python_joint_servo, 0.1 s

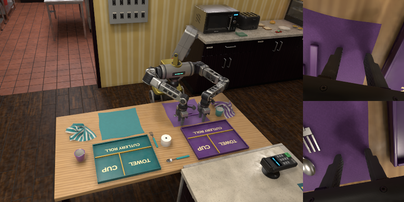R joints 116 24 -125 86 -64 70 -39, 495 -127 15, 0 0 -100, 100 -1 0, 40. L joints 89 17 -85 78 88 -94 -30, 499 50 15, 0 0 -100, 100 -1 0, 40. Torso joints 290. Base. Camera 1708 -798 1178, -77 27 -58, 30 95 4
right.servo_j([2.019, 0.410, -2.178, 1.502, -1.109, 1.218, -0.677])
right.gripper.move(0.040)
left.servo_j([1.559, 0.299, -1.485, 1.358, 1.540, -1.647, -0.523])
left.gripper.move(0.040)
torso.move(0.290)
base.move(0.000, 0.000, 0.000)

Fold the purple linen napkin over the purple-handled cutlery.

right.servo_j([2.016, 0.410, -2.179, 1.502, -1.110, 1.215, -0.677])
left.servo_j([1.553, 0.299, -1.487, 1.359, 1.536, -1.642, -0.523])
